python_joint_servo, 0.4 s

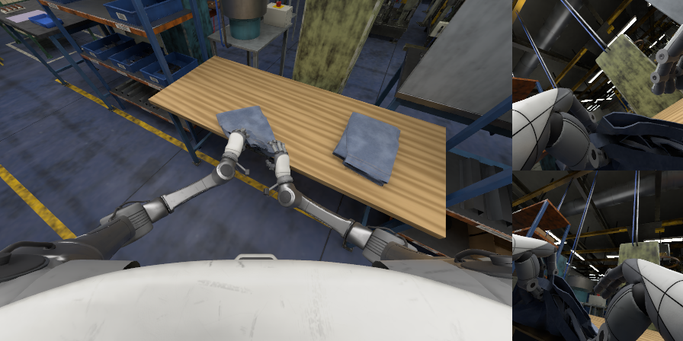R joints 14 26 -52 81 -99 -44 151, 616 -59 75, 82 38 -43, 53 -19 83, 74, tips 11 6 134, 25 96 136, 7 96 136, -11 97 132. L joints 25 27 -55 79 -81 -36 122, 690 48 100, 79 -23 -57, -55 15 -82, 9, tips 15 -31 135, 25 -55 136, 7 -56 137, -11 -52 132. Torso joints 808. Base. Head 0 57. Camera 125 0 693, 54 0 -84, 0 -100 0
right.servo_j([0.244, 0.446, -0.903, 1.406, -1.720, -0.773, 2.643])
right.gripper.move(0.074)
right.move_thumb(0.011, 0.006, 0.134)
right.move_index(0.025, 0.096, 0.136)
right.move_middle(0.007, 0.096, 0.136)
right.move_ring(-0.011, 0.097, 0.132)
left.servo_j([0.439, 0.466, -0.953, 1.377, -1.405, -0.631, 2.121])
left.gripper.move(0.009)
left.move_thumb(0.015, -0.031, 0.135)
left.move_index(0.025, -0.055, 0.136)
left.move_middle(0.007, -0.056, 0.137)
left.move_ring(-0.011, -0.052, 0.132)
torso.move(0.808)
base.move(0.000, 0.000, 0.000)
head.move(-0.001, 0.999)

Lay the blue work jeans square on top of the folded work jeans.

right.servo_j([0.287, 0.373, -0.926, 1.271, -1.787, -0.857, 2.744])
right.gripper.move(0.075)
right.move_thumb(0.012, 0.006, 0.134)
right.move_middle(0.006, 0.096, 0.136)
left.servo_j([0.438, 0.467, -0.953, 1.381, -1.403, -0.629, 2.119])
left.gripper.move(0.000)
left.move_thumb(0.017, -0.050, 0.130)
left.move_index(0.024, -0.047, 0.133)
left.move_middle(0.006, -0.051, 0.134)
left.move_ring(-0.011, -0.051, 0.132)
head.move(-0.001, 0.998)
